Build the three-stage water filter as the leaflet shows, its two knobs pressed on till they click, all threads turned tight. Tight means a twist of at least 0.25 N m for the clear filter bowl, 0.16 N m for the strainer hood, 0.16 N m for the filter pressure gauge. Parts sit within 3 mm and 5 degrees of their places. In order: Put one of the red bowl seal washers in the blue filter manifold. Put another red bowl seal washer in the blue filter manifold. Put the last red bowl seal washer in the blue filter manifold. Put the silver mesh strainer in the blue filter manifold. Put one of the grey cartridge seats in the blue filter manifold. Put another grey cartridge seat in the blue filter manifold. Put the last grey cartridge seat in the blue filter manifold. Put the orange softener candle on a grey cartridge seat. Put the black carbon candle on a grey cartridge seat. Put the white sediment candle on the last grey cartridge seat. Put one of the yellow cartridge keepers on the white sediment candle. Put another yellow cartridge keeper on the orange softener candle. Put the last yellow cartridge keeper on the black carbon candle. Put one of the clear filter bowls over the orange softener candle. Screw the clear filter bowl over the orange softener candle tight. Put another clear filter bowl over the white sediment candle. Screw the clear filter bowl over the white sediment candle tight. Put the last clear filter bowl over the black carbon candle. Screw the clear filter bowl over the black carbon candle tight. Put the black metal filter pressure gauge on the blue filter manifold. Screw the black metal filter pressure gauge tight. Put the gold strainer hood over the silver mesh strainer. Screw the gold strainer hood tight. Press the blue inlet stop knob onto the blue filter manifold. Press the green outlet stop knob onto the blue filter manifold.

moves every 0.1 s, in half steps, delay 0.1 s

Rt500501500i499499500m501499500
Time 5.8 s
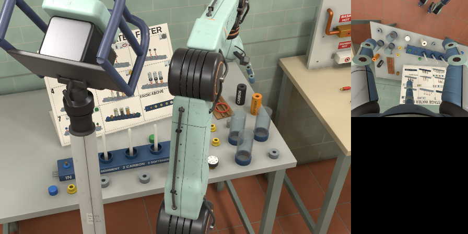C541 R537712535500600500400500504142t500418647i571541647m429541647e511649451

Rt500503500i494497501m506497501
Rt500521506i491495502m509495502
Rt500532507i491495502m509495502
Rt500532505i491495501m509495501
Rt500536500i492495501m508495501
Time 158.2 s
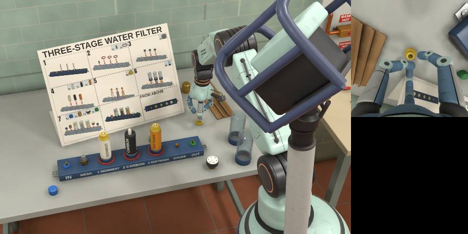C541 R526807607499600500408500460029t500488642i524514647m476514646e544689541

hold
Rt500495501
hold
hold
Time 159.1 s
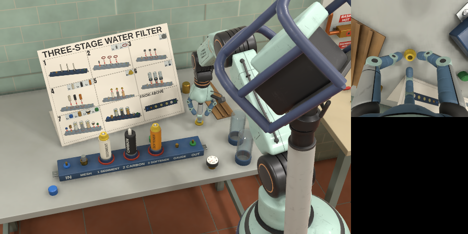C541 R525810607500600500408500460038t500474646i523514647m477513646e543692542

R498522501
R500514500
R500506500
hold
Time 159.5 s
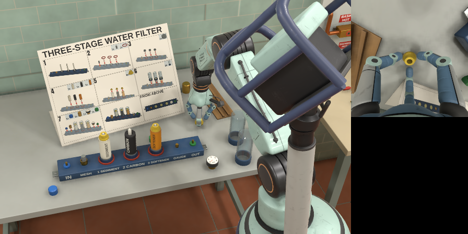C541 R525814607500600500408500460038t500474646i523514647m477513646e542694543

hold
R500500500500502500500t500504500i496498500m504498500
hold
Rt500504500i496497500m504498500
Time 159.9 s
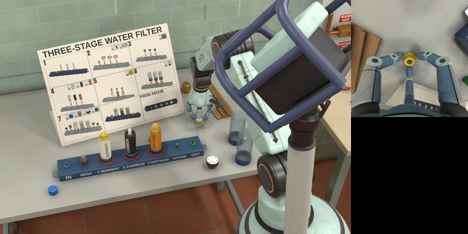C541 R525814607500600500408500461032t500476646i521512647m479512646e542694543

Rt500504500i496497500m504498500
Rt500504500i496497500m504498500
Rt500504500i495498500m504498500
Rt500504500i495498500m504498500
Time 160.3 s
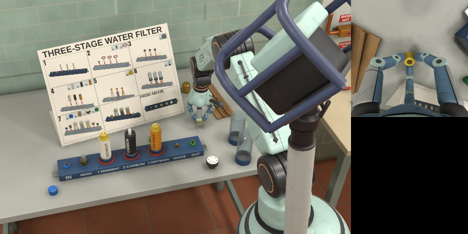C541 R525814607500600500408500461023t500481646i517509647m483510646e542694543

Rt500504500i495498500m504498500
Rt500504500i499500500m500499500
Rt500504498i494496497m506497497
Rt500508496i488493493m512493494
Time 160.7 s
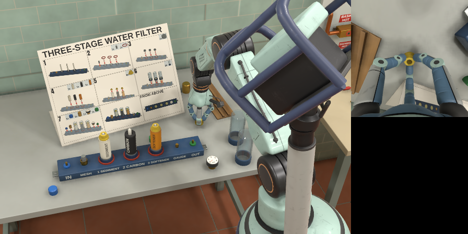C541 R525814607500600500408500461019t500484647i515509647m484509647e542694543

Rt500512493i483489489m517490490
R497498499i484490490
R491486492i484491491
R480472484i485492492
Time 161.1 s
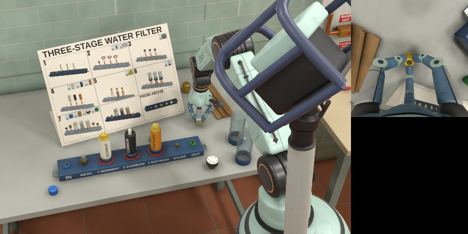C541 R524812606500600500408500461016t500485646i514507646m485509646e542693543

R463458470
R449446460
R439440455
R435440452
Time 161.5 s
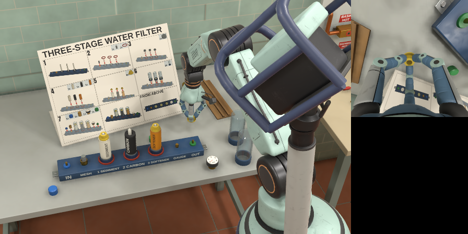C541 R514801598500600500408500461016t500485646i514507646m485509646e538684535

R435440450
R434440448
R432444447
R432446447t500510495i484493492
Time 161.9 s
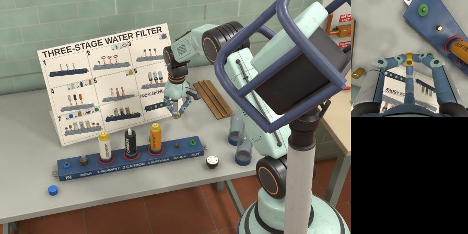C541 R498788587500600500408500461016t500485646i514507646m485509646e533677524

R432450447
R430452443
R432456441
R431460439
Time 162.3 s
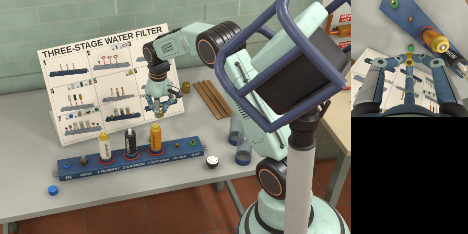C541 R483778575500600500408500461016t500484646i513508646m485508646e529672515

R430466437500498500500
R432472434
R440482436
R453492442
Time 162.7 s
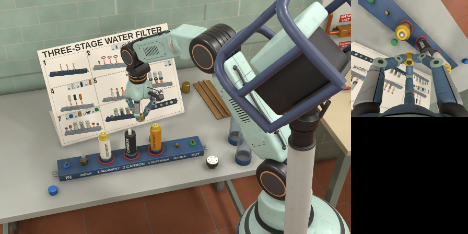C541 R468771561501600501408501460016t500484646i513508646m485508646e525671507

R467502458
R481508475
R492508488
R497502497
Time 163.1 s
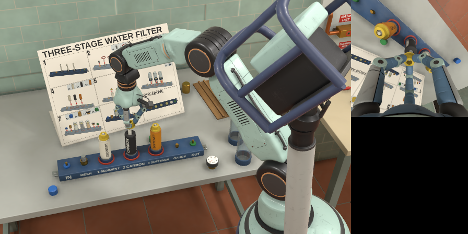C541 R463772555501600500408501460016t500484646i513508646m485508646e523671505

R500500500
hold
R500502500
R499510498
R499520498
R497524499
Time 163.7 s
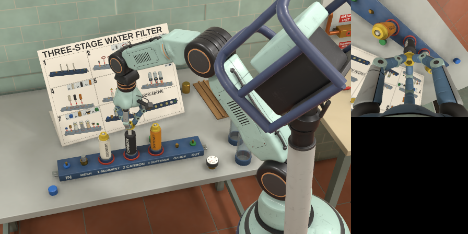C541 R462774554500600500408500460016t500484646i513508646m485508646e522672505

R498522501i485493492m517492490
R500522500
R502522499
hold
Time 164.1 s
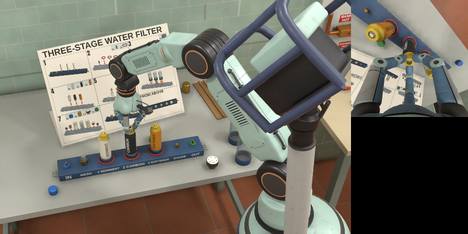C541 R462779554500600500408500460016t500484646i513508646m485509646e521673506

hold
R502500499
hold
Rt500508496i488495494m513493493
Rt500503499i496498498m505498498
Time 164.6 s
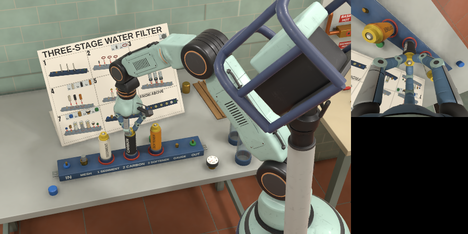C541 R462780554500600500408500460016t500485645i513508646m485509646e521673506

R500500500500502500500t500499500i501500500m499500500
Rt500496500i503501500m498501500
Rt500495500i504502500m496502500
Rt500492500i508504500m494504500
